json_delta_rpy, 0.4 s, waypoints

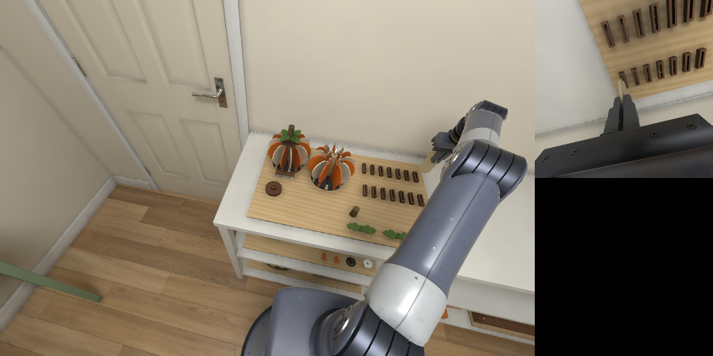R 698 -305 979, 19 -1 -98, 0 100 -1, 3. Base. Camera 15 169 1589, 60 14 -79, 22 -97 0

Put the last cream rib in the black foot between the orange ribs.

{"arm": {"position": {"x": -53.3, "y": 126.9, "z": 61.5}, "rotation": {"roll": 0.3, "pitch": 0.1, "yaw": -0.5}, "grip": 0.00}}
